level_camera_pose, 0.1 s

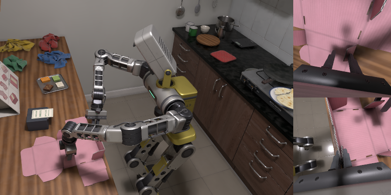R -203 1101 1101, -4 86 -51, -90 -26 -36, 9. L -304 1082 908, -16 98 14, 39 20 -90, 40. Base. Camera 1141, 5 60 79, 100 -8 0
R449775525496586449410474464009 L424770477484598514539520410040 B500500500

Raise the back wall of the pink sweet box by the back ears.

R449775525496586449410474464000 L427771472499599510540510409028
